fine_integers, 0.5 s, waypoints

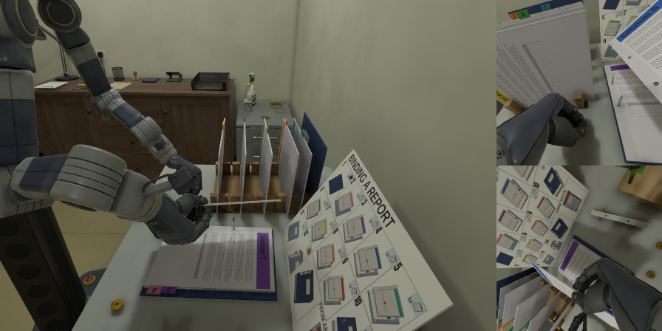R 388 -402 229, 57 78 -24, 13 -38 -92, 0, tips 16 40 123, 21 55 124, 5 54 124, -12 52 121, -27 53 109. L 381 -105 50, -7 -39 -92, -99 -6 10, 0, tips 15 -42 124, 22 -51 126, 4 -49 125, -12 -51 122, -28 -53 109. Base. Camera 339 -854 561, 26 84 -48, 96 -29 1
38794,-40158,22855,-18486,2704,-6792,0,1589,4043,12344,2116,5463,12448,462,5420,12427,-1204,5244,12122,-2749,5298,10911,38111,-10495,4960,20432,-18878,3097,0,1469,-4159,12358,2152,-5133,12555,375,-4926,12501,-1227,-5085,12176,-2775,-5273,10926,0,0,0

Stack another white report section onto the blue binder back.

38716,-40035,10822,-15287,4400,-7520,0,1786,6343,11244,2031,4455,12045,479,4840,12160,-1158,5070,12073,-2756,5333,10909,38111,-10511,4954,20428,-18874,3102,29,1536,-4443,12317,2131,-4911,12466,381,-4879,12481,-1227,-5078,12177,-2767,-5268,10927,2,3,1
